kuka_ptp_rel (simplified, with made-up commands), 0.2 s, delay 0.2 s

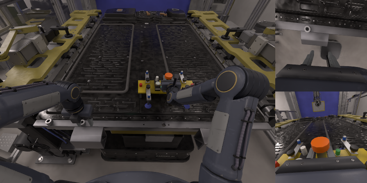R joints -2 45 -3 103 5 -48 -21, 684 -193 1077, 98 0 -19, 0 -100 0, 30. L joints -9 7 -8 119 -23 57 13, 357 250 1067, 0 0 -100, 0 -100 0, 48. Torso joints 592. Base. Head 0 46. Camera 54 0 1606, 69 0 -72, 0 -100 0

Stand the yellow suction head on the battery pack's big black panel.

R: PTP_REL {A1 -0.34, A2 -0.93, A3 -0.03, A4 0.26, A5 0.41, A6 0.62, A7 -0.28}
R: GRIP(0.0)
L: PTP_REL {A1 -0.02, A2 -0.21, A3 0.01, A4 0.12, A5 -0.02, A6 0.05, A7 0.00}
